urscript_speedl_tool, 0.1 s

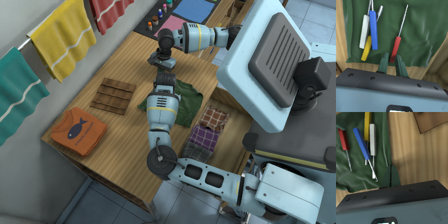R -54 986 722, -15 94 -30, -89 1 46, 2. L -21 979 550, 0 100 1, 84 1 -54, 20. Base. Camera 1811, -1 88 48, 100 2 0

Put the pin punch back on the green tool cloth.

speedl(in_tool([0.000, 0.000, 0.000, 0.00, 0.00, 0.00]), a=5) # right
rq_move(247) # right
speedl(in_tool([0.000, 0.000, 0.000, 0.00, 0.00, 0.00]), a=5) # left
rq_move(208) # left
set_base([0.000, 0.000, 0.00])
